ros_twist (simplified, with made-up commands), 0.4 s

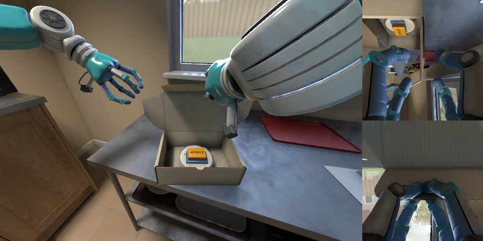R 471 -87 262, 93 -1 -36, 26 71 66, 2, tips 0 -6 123, 7 0 122, 0 9 123, -9 0 123. L 527 146 228, 4 -71 -71, 70 52 -48, 48, tips 0 30 123, 31 0 123, 0 -31 123, -31 0 123. Base. Head 0 31. Camera 166 0 345, 86 0 -51, 0 -100 0

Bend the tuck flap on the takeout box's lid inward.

right_twist: {linear: {x: 0.047, y: 0.000, z: -0.093}, angular: {x: 0.00, y: -0.56, z: 0.00}}
right_gripper: {position: 0.000}
right_thumb: {thumb_x: 0.000, thumb_y: 0.001, thumb_z: -0.003}
right_index: {index_x: 0.000, index_y: 0.000, index_z: 0.000}
right_middle: {middle_x: 0.000, middle_y: 0.000, middle_z: 0.000}
right_ring: {ring_x: 0.000, ring_y: 0.000, ring_z: 0.000}
left_twist: {linear: {x: 0.000, y: 0.000, z: 0.000}, angular: {x: 0.00, y: 0.00, z: 0.00}}
left_gripper: {position: 0.047}
left_thumb: {thumb_x: 0.000, thumb_y: 0.000, thumb_z: 0.000}
left_index: {index_x: 0.000, index_y: 0.000, index_z: 0.000}
left_middle: {middle_x: 0.000, middle_y: 0.000, middle_z: 0.000}
left_ring: {ring_x: 0.000, ring_y: 0.000, ring_z: 0.000}
cmd_vel: {linear: {x: 0.000, y: 0.000}, angular: {z: 0.000}}
head: {pan: 0.00, tilt: 0.00}
